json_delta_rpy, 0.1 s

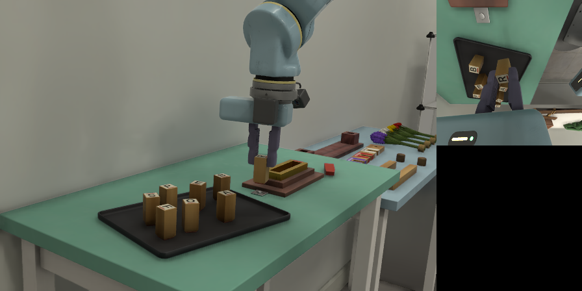R 512 -49 83, 0 1 -100, -98 -22 -1, 18. Camera 159 601 268, 55 -80 -22, -82 -57 5

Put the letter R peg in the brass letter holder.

{"arm": {"position": {"x": 5.9, "y": -20.2, "z": 2.8}, "rotation": {"roll": 0.1, "pitch": 0.0, "yaw": -2.2}, "grip": 0.00}}
